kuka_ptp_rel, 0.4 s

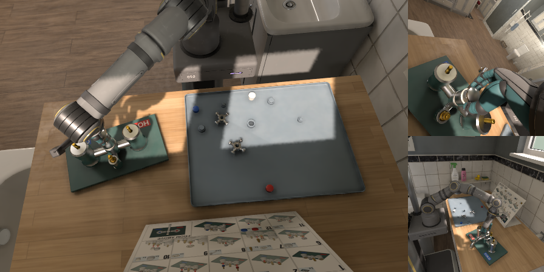R joints 4 51 -48 65 9 89 113, 431 -298 969, 12 5 -99, -91 -39 -13, 36, tips 12 14 104, 21 62 105, 5 63 105. Torso joints 539. Base. Camera 747 -16 1600, -42 0 -91, 7 100 -3

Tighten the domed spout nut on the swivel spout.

PTP_REL {A1 -4.75, A2 -18.04, A3 4.23, A4 23.99, A5 -12.67, A6 -33.07, A7 -37.55}
GRIP(36.8)
SET_thumb({thumb_x 0.7, thumb_y 1.2, thumb_z 0.0})
